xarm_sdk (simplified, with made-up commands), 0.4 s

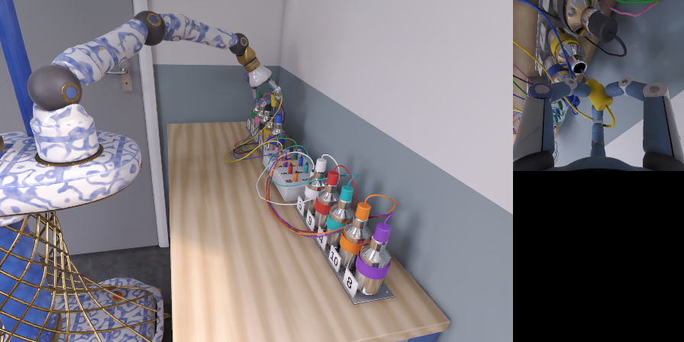R 726 328 208, 59 -8 -80, 80 -7 60, 25, tips 0 -21 132, 18 9 132, -19 9 132. Base. Camera 319 -874 559, 25 85 -47, 97 -25 6
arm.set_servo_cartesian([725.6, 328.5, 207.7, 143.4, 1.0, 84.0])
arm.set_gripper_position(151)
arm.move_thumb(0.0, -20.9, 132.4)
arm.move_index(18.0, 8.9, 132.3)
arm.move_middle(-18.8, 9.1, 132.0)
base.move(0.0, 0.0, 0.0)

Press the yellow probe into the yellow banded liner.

arm.set_servo_cartesian([725.2, 328.1, 179.4, 143.4, 0.6, 84.0])
arm.set_gripper_position(63)
arm.move_thumb(0.0, -14.1, 128.9)
arm.move_index(6.3, 4.0, 126.1)
arm.move_middle(-7.4, 3.7, 125.9)
base.move(0.0, 0.1, 0.0)
